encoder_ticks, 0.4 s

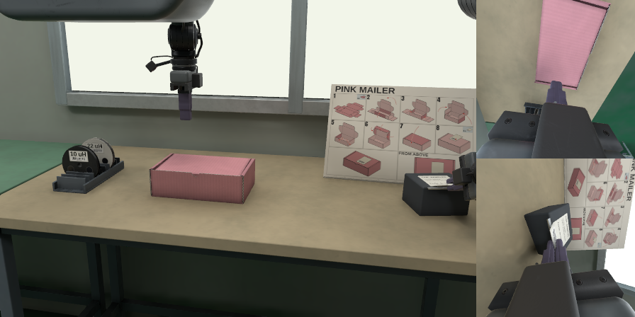R joints 37 73 -120 61 55 14 10, 397 -620 942, 84 21 -49, 48 12 87, 5. L joints 93 13 -114 87 -67 3 75, 488 55 1057, 0 0 -100, -100 -1 0, 0. Torso joints 609. Base. Camera -644 -338 1285, 94 20 -28, 21 -98 0
2465,2878,680,2739,2673,2207,2162,5,3101,2196,751,3042,1291,2086,2906,0,609,0,0,2048

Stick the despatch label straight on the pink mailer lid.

2465,2879,680,2739,2674,2207,2162,0,3101,2196,751,3043,1291,2085,2907,1,609,0,0,2048
